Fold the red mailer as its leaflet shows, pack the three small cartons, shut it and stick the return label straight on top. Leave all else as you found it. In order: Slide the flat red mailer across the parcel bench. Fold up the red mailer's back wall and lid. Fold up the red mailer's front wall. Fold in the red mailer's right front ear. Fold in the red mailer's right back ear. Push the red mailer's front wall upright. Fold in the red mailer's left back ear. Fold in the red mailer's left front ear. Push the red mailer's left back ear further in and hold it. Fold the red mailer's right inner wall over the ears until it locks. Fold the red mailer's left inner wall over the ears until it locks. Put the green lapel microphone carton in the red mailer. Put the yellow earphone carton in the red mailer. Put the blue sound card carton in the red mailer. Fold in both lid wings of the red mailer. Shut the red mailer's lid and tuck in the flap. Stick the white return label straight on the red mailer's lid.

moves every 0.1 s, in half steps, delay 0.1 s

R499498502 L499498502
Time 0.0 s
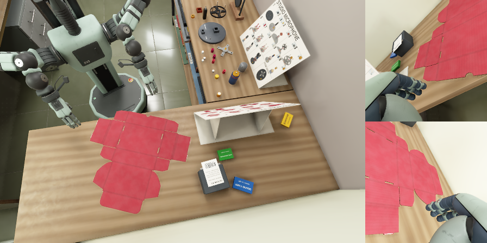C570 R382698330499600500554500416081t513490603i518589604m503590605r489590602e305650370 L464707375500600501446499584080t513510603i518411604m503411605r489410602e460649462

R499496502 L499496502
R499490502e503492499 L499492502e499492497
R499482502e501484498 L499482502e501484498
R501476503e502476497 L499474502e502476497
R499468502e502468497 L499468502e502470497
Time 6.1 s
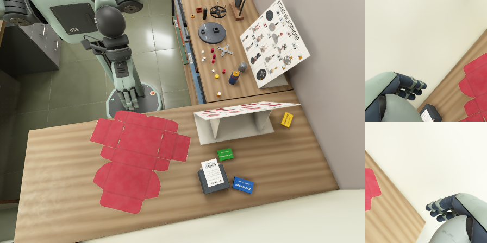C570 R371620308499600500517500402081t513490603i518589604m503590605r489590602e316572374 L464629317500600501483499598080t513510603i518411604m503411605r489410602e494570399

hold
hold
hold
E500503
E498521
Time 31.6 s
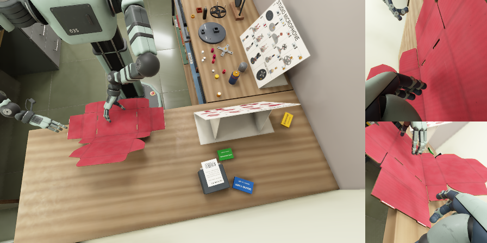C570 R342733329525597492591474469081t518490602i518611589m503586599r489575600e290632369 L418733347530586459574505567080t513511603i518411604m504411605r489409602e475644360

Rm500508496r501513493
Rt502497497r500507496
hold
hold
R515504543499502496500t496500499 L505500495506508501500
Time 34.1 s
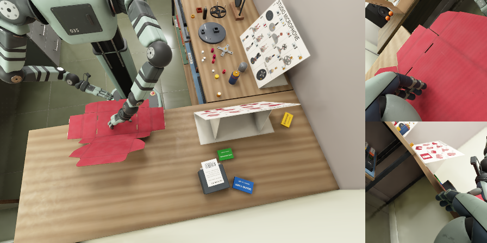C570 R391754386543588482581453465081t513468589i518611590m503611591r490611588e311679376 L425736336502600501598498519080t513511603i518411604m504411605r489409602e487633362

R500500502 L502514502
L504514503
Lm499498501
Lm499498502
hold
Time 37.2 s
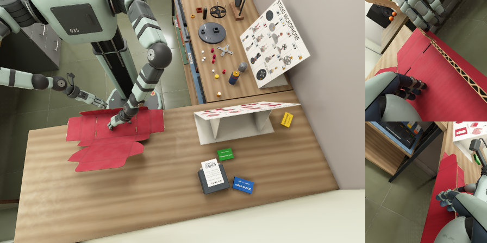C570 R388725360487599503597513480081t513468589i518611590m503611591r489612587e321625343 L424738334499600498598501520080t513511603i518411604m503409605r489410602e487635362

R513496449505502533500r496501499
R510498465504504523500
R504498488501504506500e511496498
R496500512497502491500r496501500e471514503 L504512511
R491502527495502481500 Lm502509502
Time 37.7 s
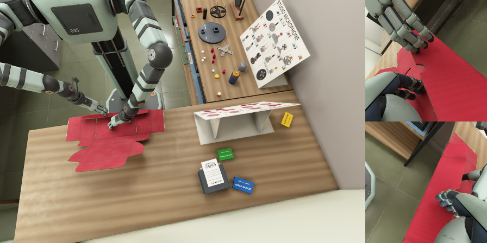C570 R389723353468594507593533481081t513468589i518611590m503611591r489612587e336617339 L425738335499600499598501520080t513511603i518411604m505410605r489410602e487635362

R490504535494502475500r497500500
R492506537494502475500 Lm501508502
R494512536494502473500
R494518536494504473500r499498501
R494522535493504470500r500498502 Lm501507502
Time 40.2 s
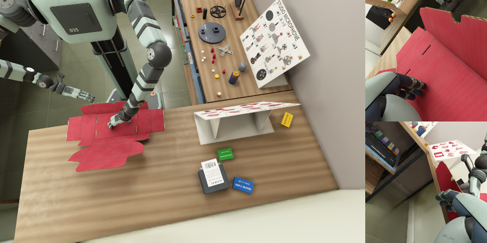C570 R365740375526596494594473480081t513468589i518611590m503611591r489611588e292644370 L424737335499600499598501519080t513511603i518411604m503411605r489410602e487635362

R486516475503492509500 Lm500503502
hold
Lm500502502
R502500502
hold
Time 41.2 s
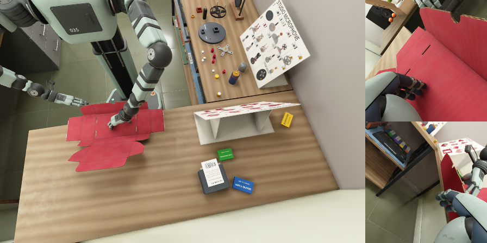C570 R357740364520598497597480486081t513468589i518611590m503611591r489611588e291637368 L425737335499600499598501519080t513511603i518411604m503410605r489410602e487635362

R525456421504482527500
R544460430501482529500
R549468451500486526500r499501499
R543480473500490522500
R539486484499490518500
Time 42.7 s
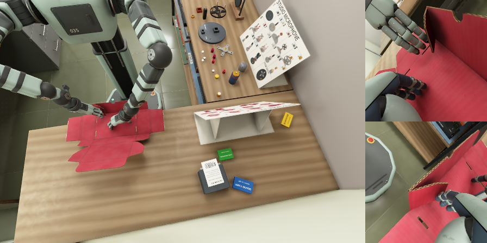C570 R383726346456589495589545509081t513468589i517609590m503611591r489611587e344613338 L425738335499600499598501519080t513511603i518411604m503410605r489410602e487635362

R467492476503500480500i501501499
R450494469503502472500i501501499 Lm500506502
R453502478502502474500 Lm500507502
R462504487502502476500i500499500
R463504490502502478500
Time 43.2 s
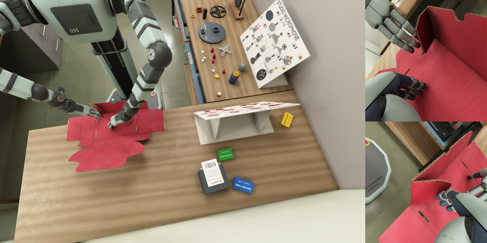C570 R377726343467594497594533508081t513468589i518611589m503611591r489611587e331614341 L424737335499600499598501519080t513511603i518411604m503411605r489410602e487635362

R462506496502504478500
R459508503502506478500
R458508509502506478500
R462508510499506480500
R477506506500504488500
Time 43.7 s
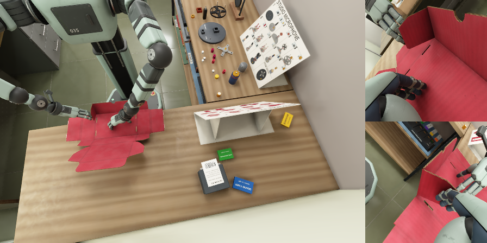C570 R367728343488599499599512505081t513468589i518610589m503611591r489611587e311618349 L424738335499600499598501519080t513511603i518411604m503410605r489410602e487635362

R493502503
Lm501504502
R504498501500500500500
hold
R494498501
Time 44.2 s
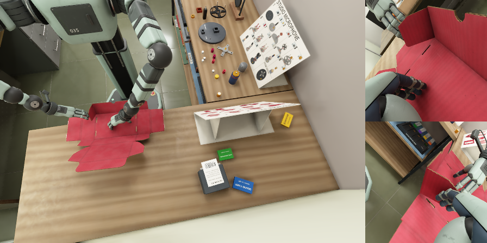C570 R365728343493600500600507503081t513468589i518610589m503611591r489611587e306620352 L424737335499600499598501519080t513511603i518411604m504410605r489410602e487635362

R458496497
R423496487e458492535
R428502459501500496500e472502524
R453510431501500494500e500514498
R478514411501500494500 Lm500504502
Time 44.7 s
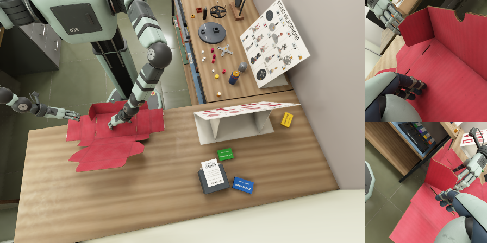C570 R352728339495600500600505503081t513468589i518610589m503611591r489611587e300619357 L424737335499600499598501519080t513511603i518411604m503410605r489410602e487635362

R496516402499500494500
R506514402499502494500
R508512402501506496500
R508508402500508500500
R514510405498508502500
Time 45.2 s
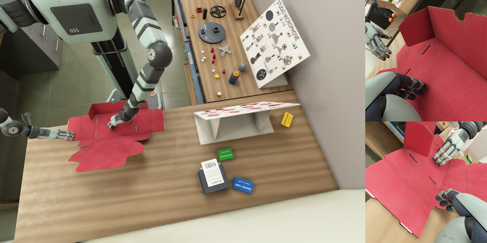C570 R351732313500600501600500501081t513468589i518610589m503611591r489611587e310628349 L424737335499600499598501519080t513511603i518411604m504410606r489410602e487635363

R538520429498506502500
R557528461498504500500 Lm500504501
R543520483
hold
hold
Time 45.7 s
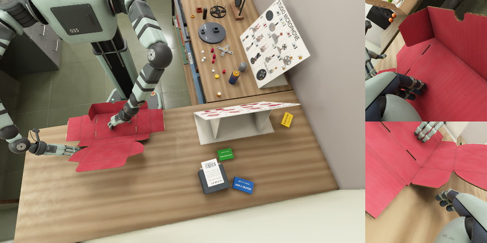C570 R360738297500600500600500497081t513468589i518610589m503611591r489611587e323639344 L425738335499600499598501519080t513511603i518411604m504410605r489410602e487635363

hold
Lm500505502
R501498506500500502500
R501498531501500506500
R499494557501500508500
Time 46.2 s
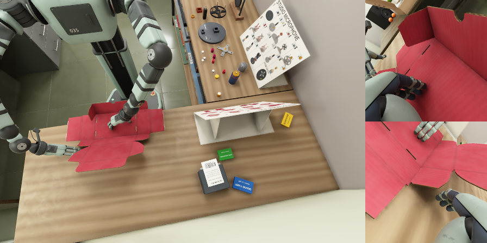C570 R360737297500600500600500497081t513468589i518610589m503611591r489611587e322638344 L424737335499600499598501519080t513511603i518411604m503410605r489410602e487635362

R497478566e462456512
R501462567502500502500i501501501e459448517
R516456562501498504500e471448513
R535458557501498508500
R555466546500496512500 Lm500505501
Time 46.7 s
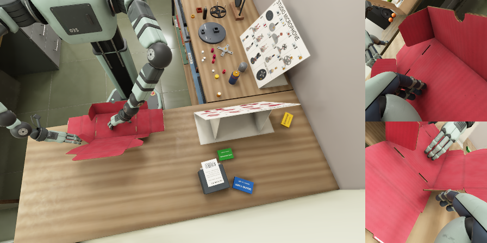C570 R360731313495600500600505497081t513468589i517610590m503611591r489611587e314625347 L424737335499600499598501519080t513511603i518411604m503410605r489410602e487635362

R567474536501494516500
R559482522501494518500i501500499
R545488512501496518500i500500499
R536492506499496518500
R536494502499496520500
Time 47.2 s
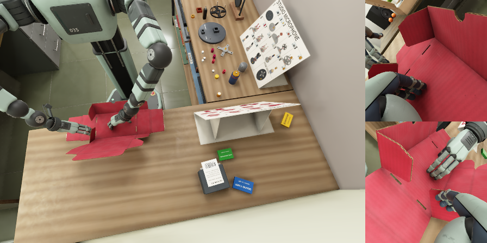C570 R374724321480598500598520501081t513468589i518610590m503610591r489611587e323616343 L424738335499600499598501519080t513511603i518411604m503410605r489410602e487635362

R548498494499496528500r501501500
R559504486500498535500r501501500 Lm500504502
R560514480501498533500
R548518482500500526500
R504502499499500504500
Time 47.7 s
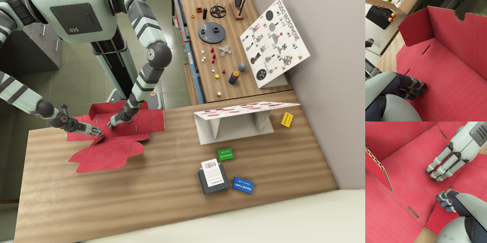C570 R386725319455589499589545503081t513468589i518610589m503611591r490611588e349615338 L425738335499600499598501519080t513511603i518411604m503410605r489410602e487635362

R462484518499500480500
R448484520499502471500r499501499 Lm499506502
R453494514500502474500e407504513 Lm499507502
R458500509502502476500r499500500
R458502507502502476500
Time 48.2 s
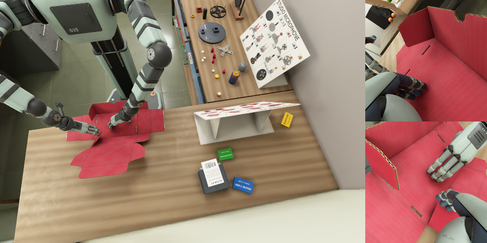C570 R380724321466594499594534502081t513468589i518610589m503611591r490612587e336614339 L424737335499600499598501519080t513511603i518411604m503411605r489410602e487635362

R444506497501504472500 Lm501504502
R431512488501506470500
R449510489499504482500 Lm500504502
R483502495499502494500
R502500500
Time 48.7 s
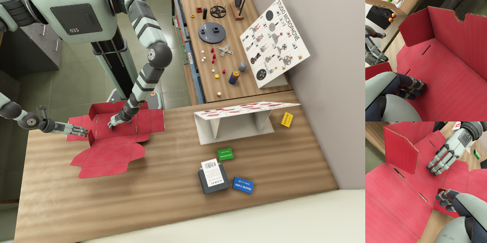C570 R367726320489599500599511499081t513468589i518610589m503611591r489611588e316619346 L424737335499600499598501519080t513511603i518411604m503411606r489410602e487635363

hold
hold
Lm500503501
hold
R489482506500504500500
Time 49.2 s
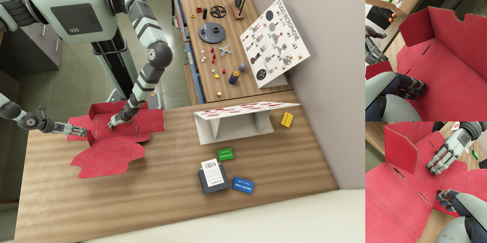C570 R367726320489599500599511499081t513468589i518610589m503611591r489611588e315619346 L425737335499600499598501519080t513511603i518411604m503411606r489410602e487635363

R473456516500510500500
R476446533498518498500
R501454553499526496500
R522466563501532496500
R528472564500536498500e467498529
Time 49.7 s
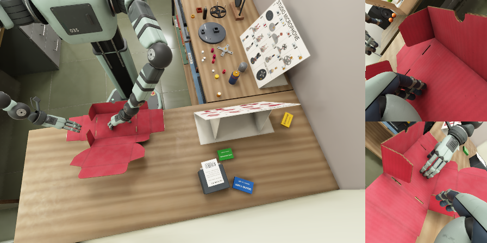C570 R364716326491600501599509485081t513468589i518610589m503611591r489611588e306613354 L424737335499600499598501519080t513511603i518411604m503411605r489410602e487635363

R530476560500536498500
R531482554498534498500 Lm501503501
R535494546498534498500
R540504537500536498500
R542508529500534500500
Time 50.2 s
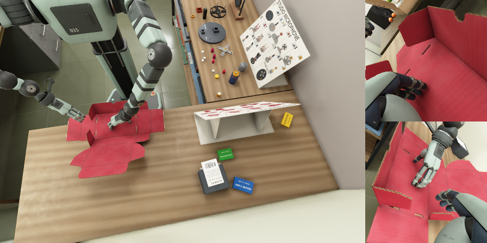C570 R372711342494600502588506454081t513468589i518610589m503611591r489611588e301613358 L425737335499600499598501519080t513511603i518411604m503410605r489410602e487635362

R542510525498534500500
R542512525498536500500 Lm500503502
R542512527498536498500
R540512527498532498500
R535512522498528500500e611508456
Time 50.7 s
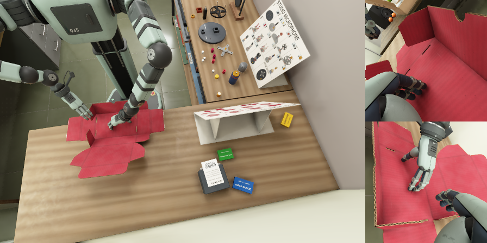C570 R383714349496600504568505427081t513468589i518610589m503611591r489611588e317617346 L425737335499600499598501519080t513511603i518411604m504410605r489410602e487635362

R531510519498526500500e628504463
R527510519500526500500e645508472
R528510517500524500500e656512488
R526510515498522500500
R524524514498522498500
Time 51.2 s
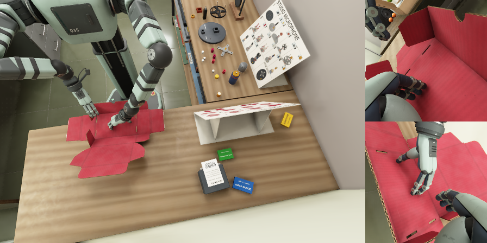C570 R392717355498600504549504413081t513468589i518610589m503611591r489611588e353620337 L425737335499600499598501519080t513511603i518411604m503410605r489410602e487635362

R522552512498522498500e607556524
R515578509498516500500e567572521 Lm500505502
R505592505498508500500e518572511
R498578502e495552507
R496542499e495524505
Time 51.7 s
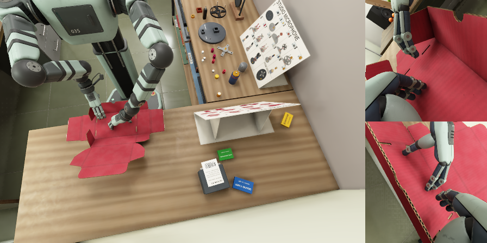C570 R397736358499600503536503407081t513468589i518610589m503611591r489611588e375638342 L425737335499600499598501519080t513511603i518411604m503409605r489410602e487635362

Re496502499 Lm500506501
R500498502500500500500
hold
hold
R499500492
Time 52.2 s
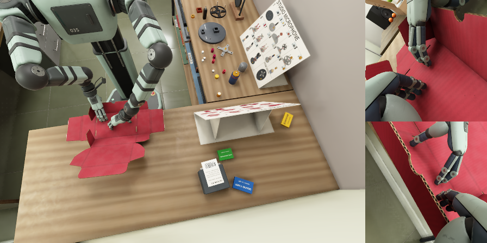C570 R397739357499600502536502407081t513468589i518610589m503611591r489611588e375638342 L425738335499600499598501519080t513511603i518411604m503410605r489410602e487635362

R501500480
R501498480504500503500
R500496486508500503500
R500496488510500504500
R500496488510500504500t499501500
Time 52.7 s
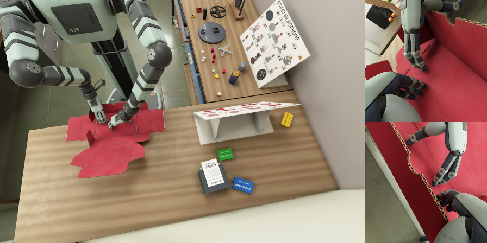C570 R398738354498600506536506407081t513468589i518610589m503611591r489611588e374631341 L425738335499600499598501519080t513511603i518411604m503410605r489410602e487635362

R502496486508500503500 Lm501506502
R502496486506500501500t500501500
R502496486504500501500
R500498486504500501500
R500498486
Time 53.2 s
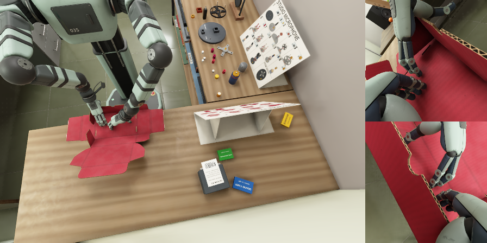C570 R398737350496599511536511407081t512469588i518610589m503611591r489611588e372627340 L425738335499600499598501519080t513511603i518411604m503410605r489410602e487635362

R500500486t501500501
R499506492
R499510496
R501514496 Lm501506502
R501520496
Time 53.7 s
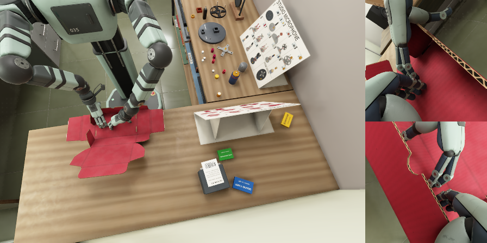C570 R398737348496599512536512407081t513469589i518610589m503611591r489611588e371626340 L425737335499600499598501519080t513511603i518411604m503410605r489410602e487635362

R499518496t499500500
hold
hold
Lm502507502
Rt500500499 L503510505
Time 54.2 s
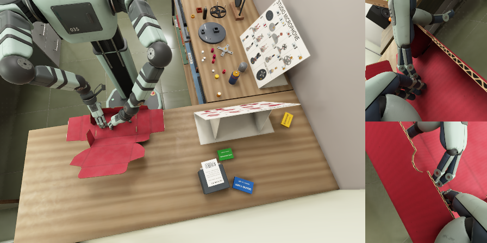C570 R398739348497600509536510407081t513469589i518610589m503611590r489611588e371628340 L425737335499600499598501519080t513511603i518411604m503410605r489410602e487635362

R498512498508502503500 L503494505
R498512502 L503470505e510474502
R497510508m500498503 L502436502m501503501
R496508513i500499501m500496504 L500412502m499496499
Rm500495505 L497402504m499495498
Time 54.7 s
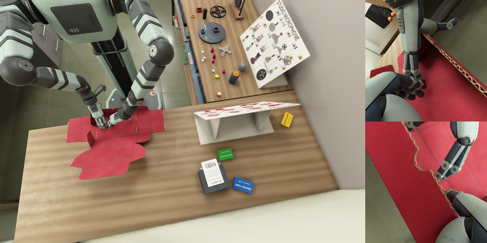C570 R398739348496600509535510407081t513469588i518611589m504614588r489611588e372628340 L426728336501600500598499519080t513511603i518411604m505416607r489410602e490625363

L497406504m499495498
Rm500492507 L500444502
Ri500498502m500490507
Rt499500501i500497502m500489507
Rt500500501m500488507 L498500500
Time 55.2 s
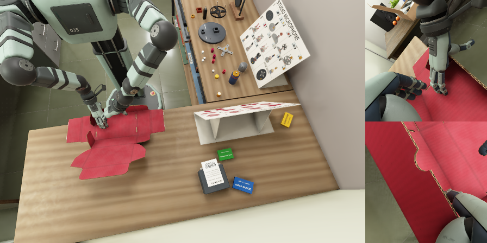C570 R398739348496600509535510407081t513469588i518611589m503616588r489611588e372628340 L425713336502600500598498519080t513511603i518411604m504410605r489410602e492615365

Rt500500501m500487508 L506500501t500499500m500501500r500501500
R496508510m500487507 L544500505500498500500t500503499i500497499m500497499r500497499
Rm500486507 L584502506500496500500t500507497i500493497m500494497r500494497e556500538
Rt499500500m500485507 L604502507500496502500t500510495i500490494m500490495r500490494
Rm500485508 L608502508500494502500t500511493i500489493m500490493
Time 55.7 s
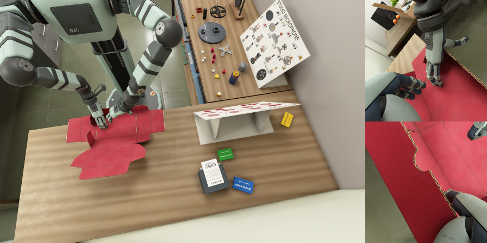C570 R398739348497600509535509407081t513469589i518610590m503615589r489611588e372628340 L435713336502600500598498521080t513513602i518408603m503408604r489407601e499615370

Rt498500500m501485508 L606502508t499511493i500492494m500490493r500491494
Rt500500499m501484508 L605502505500496500500t500511491i500488491m500490492r500491493
L603502505500494500500i500488490m500491493r500492494
Rm501484508 L596502506500494500500i500490491r500493494e537506545
Rm501483508 L560502506t500502497i500493493e522504528
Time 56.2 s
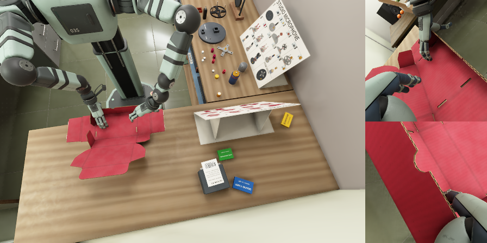C570 R399739348497600509535509407081t512469589i518609590m503613589r489611588e372628340 L464714338500600500597500526080t513529591i518396596m503393593r489394591e513614383

Ri500501500 L520500503i500496495
Rm501483508 Lt500501499i500499498
Rt501500500m501483508 L494498499
Rm501483508
hold
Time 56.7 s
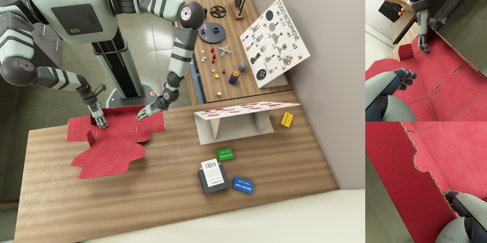C570 R399739348497600508535509407081t512469588i518610590m504612590r489611588e372628340 L472714339500600500596500527080t513531589i518390590m503390591r489389588e515614387

Ri500500499
Rm501483508 Lt504498505
hold
Rt500500501 Lt505498504
Lt512499501
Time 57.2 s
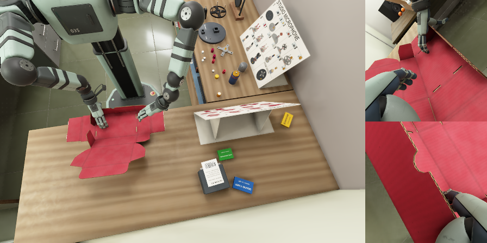C570 R399739348497600508535509407081t513469588i518610589m503611590r489611588e372628340 L472714339500600500596500527080t516529594i518390590m503390591r489389588e515614387

Lt514500499
Rm501483508 Lt515500498
Rt499500500 Lt514501497
Rm501482509 Lt512500497
Rt499500500 Lt511501496
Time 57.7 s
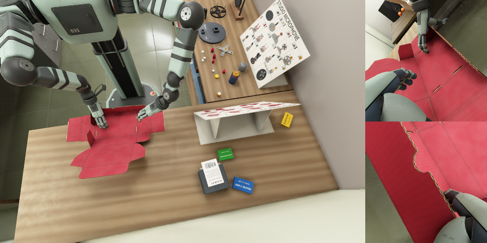C570 R399739348497600508535509407081t513469589i518610589m503611590r489611588e372628340 L472714339500600500596500527080t535526594i518390590m503390591r489389588e515614387

Rt498500500 Lt512503494
Lt512501494
Lt513501493
Lt513502491
Lt513501491
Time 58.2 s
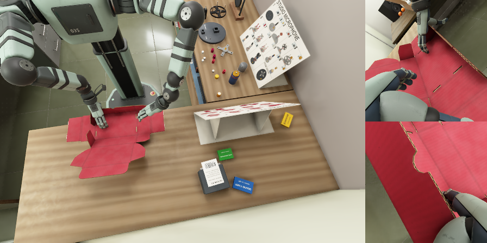C570 R399739348497600508535508407081t510469589i518610589m503611591r489611588e372628340 L472714339500600500596500527080t554523589i518390590m503390591r489389588e515614387

Rt500501499 Lt512501490
L496498499t512501489
Rt501501499 Lt511502488
Rt502500499 Lt511500488
Rt503500500m501482508 Lt510500487
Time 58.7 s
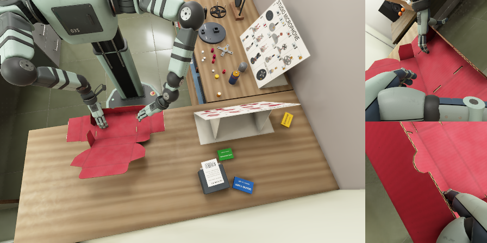C570 R399739348497600508535508407081t511469588i518610589m503611591r489611588e372628340 L472714338500600500596500527080t574518577i518390590m503390591r489389588e515614387

Rt504500499 Lt509500487
Rm501482507 L504504501t509499487
Rt502499499 L529524495500494500500t508497488
Rt502498499 L557546487500490500500t507497488
L565556474500492500500t506499486
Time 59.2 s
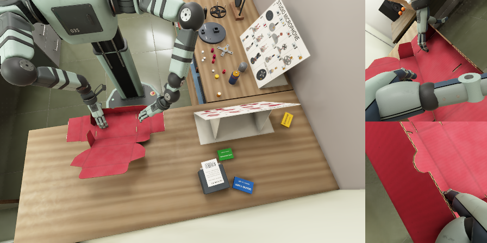C570 R399739348497600508535508407081t514470589i518610589m504610591r489611588e372628340 L474716338500600500596500528080t590511561i518390590m503390591r489389588e516616387

L558554459498494500500t506497486
Rt499499500m501486507 L537542435498500500500t505495487
Rt498500500 L518530418500508500500t505495488
Rt497500500m501488507 L508526416500510498500t504495488
Rm501490507 L505524422498508498500t503497490
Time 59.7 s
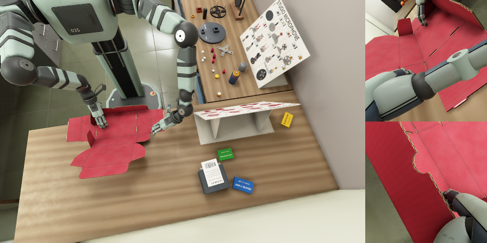C570 R399738348497600508535509407081t515468589i518610589m503606592r489611588e372628340 L488729324499600500595501530080t599505541i518390590m503390591r489389588e509630378

Rt498500500m501491506 L487526435498506500500t501499488
Rm500492506 L459534455
Rm500493505 L456528472500502500500t500503493
Rm501494505 L478512488
Rm501495505
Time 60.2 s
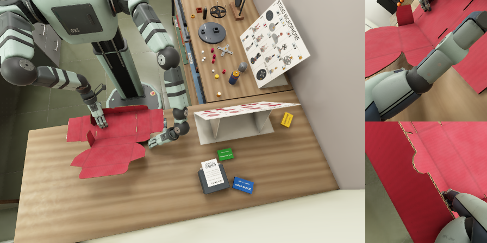C570 R399738348497600508535508407081t512469589i518610589m503606592r489611588e372628340 L482737309499600500597501524080t602499528i518390590m503390591r489389588e493648369

L500500502
Rm500496504
hold
Rt501500500m501497504
L495498515501500494500
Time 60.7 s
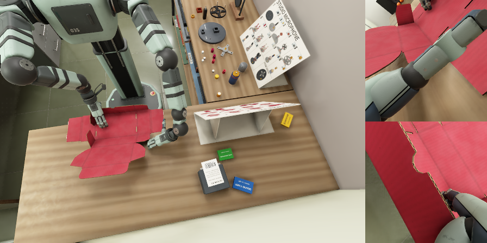C570 R399738348497600508535508407081t512469589i518610589m503608592r489611588e372628340 L481738308499600500597501524080t603498528i518390590m503390591r489389588e492649368

Rm501498503 L491498539502500486500
L489494555503500482500
Rm501499503 L488478561504500488500e540432515
L486458557e543436523
Rm501499503 L471450550500502498500
